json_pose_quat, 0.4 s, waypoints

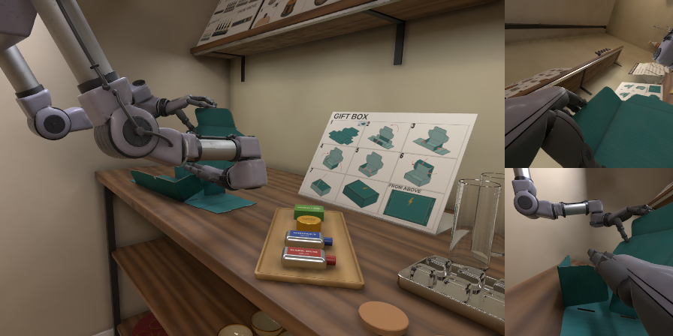R 443 -94 22, -23 61 -75, 31 78 54, 30, tips 56 104 75, 30 143 97, 5 153 102, -20 145 97, -44 122 85. L 613 77 232, 60 -54 -59, -13 66 -74, 96, tips 17 12 123, 27 -112 122, 5 -106 125, -16 -106 122, -40 -102 103. Base. Camera -101 -837 266, 72 67 -18, 69 -73 1
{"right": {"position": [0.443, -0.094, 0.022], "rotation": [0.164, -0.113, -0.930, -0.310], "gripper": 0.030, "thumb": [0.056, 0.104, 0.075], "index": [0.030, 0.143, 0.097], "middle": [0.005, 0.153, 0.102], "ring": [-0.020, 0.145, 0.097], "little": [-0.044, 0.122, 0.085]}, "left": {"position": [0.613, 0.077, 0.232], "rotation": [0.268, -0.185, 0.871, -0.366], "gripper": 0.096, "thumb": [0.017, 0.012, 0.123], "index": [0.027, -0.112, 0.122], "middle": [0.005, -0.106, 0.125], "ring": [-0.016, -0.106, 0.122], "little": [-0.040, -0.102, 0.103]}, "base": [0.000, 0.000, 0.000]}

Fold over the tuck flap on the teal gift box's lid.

{"right": {"position": [0.431, -0.097, 0.006], "rotation": [0.212, -0.136, -0.923, -0.292], "middle": [0.005, 0.154, 0.102], "little": [-0.040, 0.103, 0.101]}, "left": {"position": [0.596, 0.076, 0.200], "rotation": [0.289, -0.106, 0.884, -0.351], "thumb": [0.014, 0.012, 0.123], "index": [0.025, -0.098, 0.127]}}
